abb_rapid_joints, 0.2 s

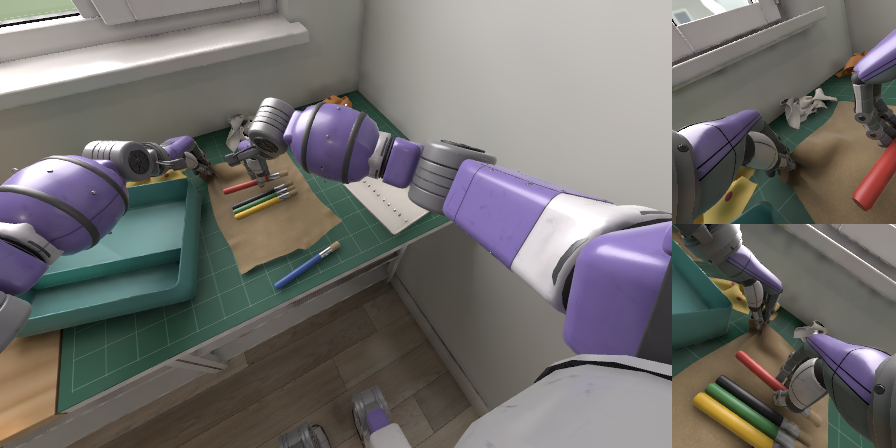R joints 82 20 -64 76 37 -60 41, 631 -28 39, -1 8 -100, 98 22 0, 10, tips 16 33 124, 21 59 125, 4 57 126, -12 54 121. L joints 89 22 -72 51 68 -29 10, 717 87 35, 14 -23 -96, -93 30 -21, 0, tips 20 -42 126, 22 -54 127, 6 -41 122, -13 -47 122. Torso joints 430. Base. Head -23 56. Camera 152 -28 499, 51 -22 -83, -40 -92 0
T_ROB_R: MoveAbsJ [81.9,20.3,-64.2,75.7,36.7,-60.3,41.0], vmax, fine, tool0;
T_ROB_R: g_MoveTo 10.3;
T_ROB_R: Set_thumb [15.9,32.6,124.2];
T_ROB_R: Set_index [21.4,59.4,125.1];
T_ROB_R: Set_middle [4.5,56.5,126.1];
T_ROB_R: Set_ring [-12.1,53.8,121.3];
T_ROB_L: MoveAbsJ [88.6,21.7,-72.0,50.8,67.6,-29.4,10.5], vmax, fine, tool0;
T_ROB_L: g_MoveTo 0.0;
T_ROB_L: Set_thumb [19.7,-42.4,125.8];
T_ROB_L: Set_index [22.0,-54.1,126.8];
T_ROB_L: Set_middle [5.6,-41.2,122.1];
T_ROB_L: Set_ring [-12.6,-47.0,121.8];
Set_torso [429.8];
Set_base [0.0,0.0,0.0];
Set_head [-23.4,56.3];

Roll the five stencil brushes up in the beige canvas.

T_ROB_R: MoveAbsJ [79.8,22.9,-63.9,82.4,35.0,-63.1,44.3], vmax, fine, tool0;
T_ROB_R: g_MoveTo 0.0;
T_ROB_R: Set_thumb [16.3,47.0,119.4];
T_ROB_R: Set_index [20.9,51.7,122.3];
T_ROB_R: Set_middle [4.7,50.5,123.6];
T_ROB_R: Set_ring [-12.0,53.0,121.0];
T_ROB_L: Set_thumb [19.8,-81.9,106.0];
T_ROB_L: Set_index [18.6,-28.2,114.7];
T_ROB_L: Set_middle [5.5,-38.0,119.9];
Set_base [-0.1,0.0,0.0];
